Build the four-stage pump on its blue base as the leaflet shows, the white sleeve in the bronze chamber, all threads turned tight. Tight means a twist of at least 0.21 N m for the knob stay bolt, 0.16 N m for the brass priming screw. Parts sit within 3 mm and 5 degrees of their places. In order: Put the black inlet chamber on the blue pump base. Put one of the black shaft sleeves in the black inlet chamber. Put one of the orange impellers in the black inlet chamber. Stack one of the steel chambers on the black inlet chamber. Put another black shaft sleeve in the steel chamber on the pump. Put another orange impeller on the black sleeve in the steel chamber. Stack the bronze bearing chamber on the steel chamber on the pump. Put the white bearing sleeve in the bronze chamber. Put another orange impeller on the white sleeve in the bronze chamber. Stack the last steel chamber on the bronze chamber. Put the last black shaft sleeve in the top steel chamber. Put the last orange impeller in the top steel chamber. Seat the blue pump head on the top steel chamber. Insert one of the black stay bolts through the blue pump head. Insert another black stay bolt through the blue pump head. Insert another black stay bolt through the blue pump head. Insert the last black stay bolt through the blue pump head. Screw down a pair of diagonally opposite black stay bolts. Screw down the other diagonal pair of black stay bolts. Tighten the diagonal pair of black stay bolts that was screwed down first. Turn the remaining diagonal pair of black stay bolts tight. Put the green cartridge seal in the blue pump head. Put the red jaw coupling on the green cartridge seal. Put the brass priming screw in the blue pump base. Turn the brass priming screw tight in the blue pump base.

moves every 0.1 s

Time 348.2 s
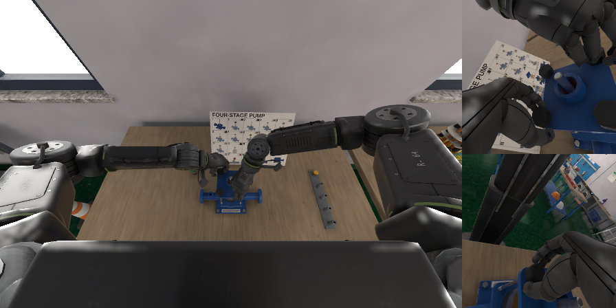C557 R510638299500600500452500412027t513520605i520559605m505559606r492534554l482533550e584562308 L487638320498600498424497435029t513481604i520440605m505439606r492466554l483467550e399576290 E500557

R499499499500492500500i500498499m500498499 L500497502502490498500t500496500i500499500m500500499
R500500499500532500500t501512497i500495499m500495498r500500499l500500499 L500498500501531499500t500494499i500503500m500503499l500500499
R502500499500556500500t501521493i499491497m499492496r500500497l500500498e540495482 L500499498500557500500t502483495i499509498m500508497r500500498l500500498e495455519
R502500498500564500500t502525491i499489497m499490496 L501498498500564499500t503473489i498516496m499514495
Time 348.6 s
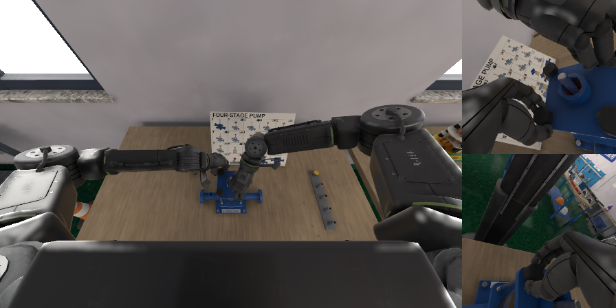C557 R510638299500600500442501419021t512522604i520556605m505556604r492534554l482533549e586562307 L488639320498600499417498444022t513476604i520440605m505441605r492467555l482467550e399574291 E500557

R502499498500563500500t504523492l501500498 L500497500500561498500t503473488i498516495m499515494r500500497l501500498
R501499497500561501500i498488497m500490497r500500498l501500498e534499478 L500497502500558498500t504474489i498517495m500517494l501500498
R500499496500560501500t505520494r500500498e536524468 L500497502501558498500t504476490i499516495m500516494r500500498
R499499495500562501500t504517495i498488497m501491497r500500498l500500498e536546458 L501497500500562498500t503480492i499515496m500514495r500500498l500500498
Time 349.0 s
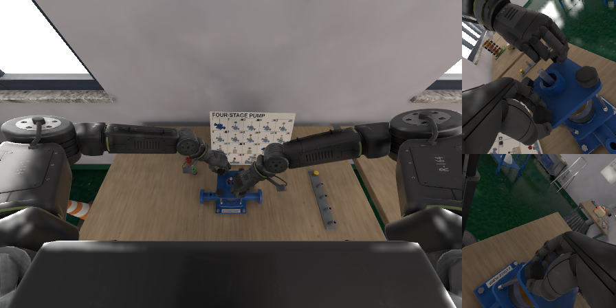C557 R510638299502600500403501476020t511523604i520556605m504556605r492534551l483533547e597561300 L487638321498600500401498510020t513474603i520441605m505442605r492467552l483467547e403563299 E500557

R499499496500565501500t505515495i499490497m501493497r500500498l500500498 L501497499499565498500t501482493i498513496m500513495r500500498l500500498
R500499497501568501500t507513496i499493498m500494498r500500498 L501497498499568499500t500484495i498512497m501511496r500500498
R500499498502570501500t508512497i499494498r500501498l500501498e500558465 L501497498499568499500t499486496i498510498m501510497r500500498l500500498e552502524
R500498498502566501500t507509498i499495499m500496499e487550478 L501497497499564500500t499489497i499509498m500508498e557485527
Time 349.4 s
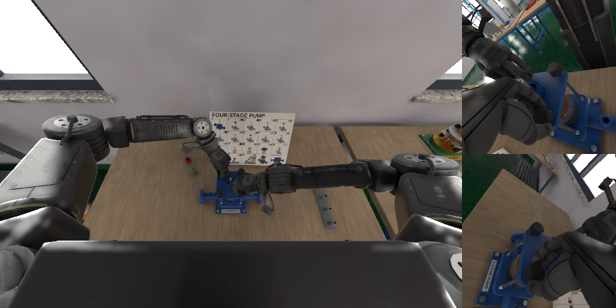C557 R510638299502600498412502548021t510523604i520557605m504557605r492534549l482533545e603580286 L487638321500600500435500576021t513475604i520442605m505442605r492467550l483467545e415567304 E500557

R499498498502532501500t501503500i500497500m501498500r500500501l501500500 L500497498500529500500t501495498i500503499m500503499r499500500l500499500e533477518
R499499498502488501500t497499500i500499500m501500500l500499501 L499497499500487500500t502499500i500498500m499499500r500500501l500500501
R499500497501453500500t497499500i500500499m500501500 L498498499500453500500t501499499i500497500m500498499e469487491
R499500497500437500500t498498499i500501499m500501499 L498498498500438500500t501500500i500497500m500497500
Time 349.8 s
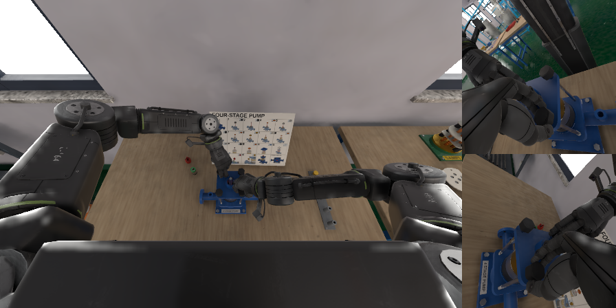C557 R509638299501600500417501555024t510522604i521558605m505559605r492534550l482533545e603581285 L487638321500600501441499580024t513478604i520440605m505441605r492467550l482467545e419561308 E500557

R499498499500435501500t499497500i500501500m500501500e491436541 L498499498500435500500t501501500i500497500m500497500
R500497501500437502500t500494500i500504500m500503499l500500501 L499499498500436499500t501503500i500496500m500496500
R501497504500448502500t502495501m500504500r500500502l500500502 L500499498500446499500i500498500e484469495
R501497505500462501500t503497500i499503500m500502500r500499502 L501498498500460498500t500504500r500500501l500500501
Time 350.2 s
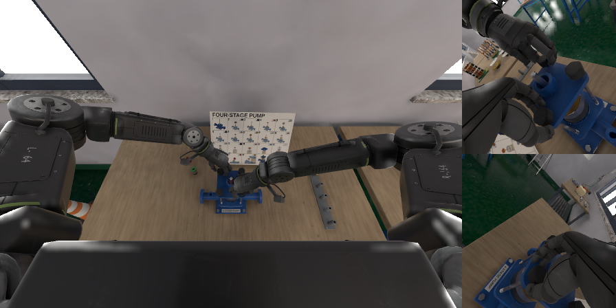C557 R510638298500600500401500486031t509517604i521561605m505562605r492534550l482532546e598561299 L487638321498600501402498521030t514480604i520436605m505437605r492467550l482467545e409554304 E500557

R500498504500473500500t503499500r500500502l500500502 L501498498500472498500t499504500i500501500m500501500r500500503
R500499501500478500500r500500502l500501502 L501498497500479499500m500501500l500500501e516468508
R500499499500480500500r500500502l500501502 L501498496499481499500t499502500r499500503l500500501e506485503
R500499498500481500500l501500501 L501498496499481499500r499499503l500500501e487511494
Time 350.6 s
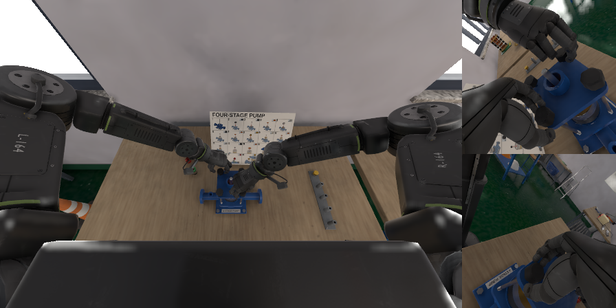C557 R510638299500600500409500459033t512516604i520562605m505563605r492533553l482533548e593557303 L487638321499600500400499492033t514483604i520437605m505438605r492467553l482467547e412543306 E500557

R500499498500481500500r500500502l501500501e496505503 L501499496499480500500r500500502l500500501e474533485
R499500499500471500500 L500500497500471500500l500500501e467554476
R499499499500455500500l500500501 L499500499501456501500i500501500r500500501l500500503
R499500499500442500500t501504500i500496500m500495500r500501501e460509519 L498500501502441500500t499496500i500505500m500504500
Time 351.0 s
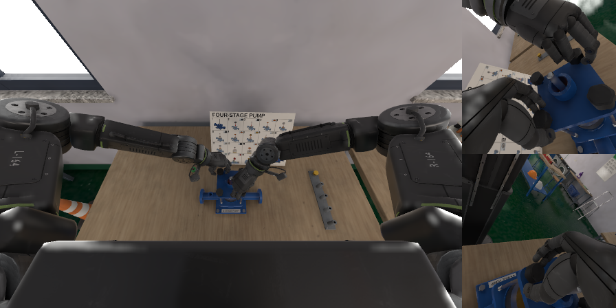C557 R510638299500600500427500432033t512516604i520562605m505562605r492533555l482533550e589560305 L488638320499600498407498463033t513483604i520437605m505438605r492467555l482467548e402558300 E500557

R499499499500435500500 L498499503502433500500
R499499499500459500500i500496500 L499498503503457499500i500505500m500504500e501536488
R500499499500501499500t500503500i500496500m500496500 L500499501502500499500t500497500i500501500m500499500
R501500499500539499500i500499500m500499500e528497488 L501500499501539500500t500497500
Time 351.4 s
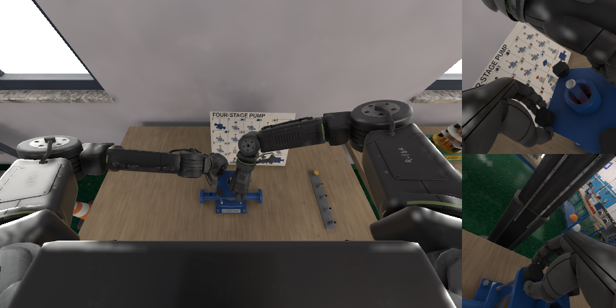C557 R510638299500600500467500405025t513520604i520558605m505557605r492534556l482533550e580561310 L488638321500600499437499423026t512479604i521441606m505441605r492467556l482467550e401572294 E500557

R502500498500560500500t501515496i499493498m500493497r500500498l500500499 L502500497500560500500t501497499i499504499m500502499
R502499498500558501500t503528490i498487496m500488495l500500498e536490483 L501498498500558499500t502484495i498511497m500510497r500500498l501500498e523429531
R501499498500546501500t504531487i498485495m499485493r500500497l501500498 L500496501500545498500t503474490i498517495m500516495
R500498498500534501500t505530488i498485495m499485494l501500498 L498496503501531499500t503471487i498515495m500517494r500500497
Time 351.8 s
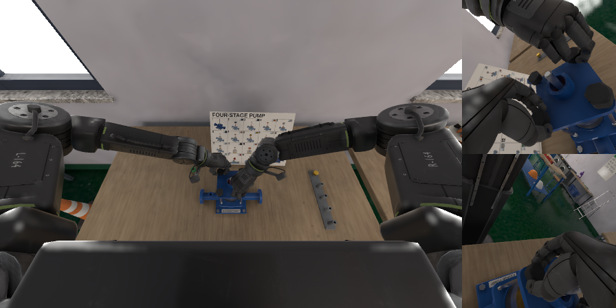C557 R510638299501600500419501442020t511523604i520556605m505556604r492534554l482533548e591559304 L488639319499600499403499475020t514476603i520446605m505442605r492467554l482467549e405553302 E500557

R500499498500527501500t505527489r500500498l501500498 L498496504501524500500l501500498e519475513
R500499498500524501500t505524491i498487496m500487495r500500498l500500498 L499497504502522500500t501474489i498512496r500500498e503501502
R500499498500523500500t505520493i499490497m501490496r499500498l500500498e512503491 L499497503501523500500t498479492i498511497m499513495r500500498l500500498e490523495
R499499497499531500500t505516495i499491498m501491497r499500498l500500498e521522480 L499497502500532499500t496483494i498510497m499511496r500500498l500500498
